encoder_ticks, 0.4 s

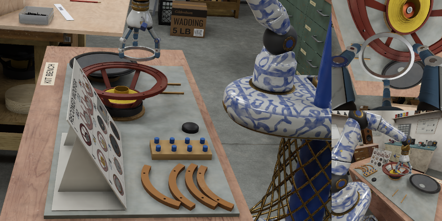R joints -18 33 -46 95 26 63 -10, 519 -128 186, 0 -1 -100, 91 -42 0, 125, tips 0 -71 147, 61 35 147, -61 35 148. Torso joints 578. Base. Camera 660 1609 796, -13 -89 -43, -99 11 7
1848,2425,1529,3131,2340,2761,1931,125,0,-71,147,61,35,147,-61,35,148,578,0,0,2048

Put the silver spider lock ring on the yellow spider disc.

1755,2500,1532,3078,2394,2763,2132,111,0,-63,148,51,30,149,-50,29,149,579,0,0,2048
